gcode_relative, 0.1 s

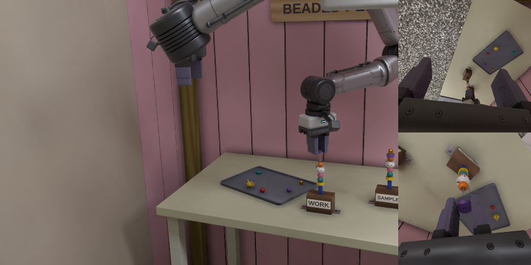R 107 -89 191, 0 0 -100, 77 64 0, 21. L 449 8 421, 0 0 -100, 0 -100 0, 94. Base. Camera 23 1317 665, 29 -92 -28, -96 -28 -6

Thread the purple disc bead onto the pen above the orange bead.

T1 G91 G1 X-2.2 Y2.3 Z-1.5 A0.0 B0.0 C0.0 S18.4
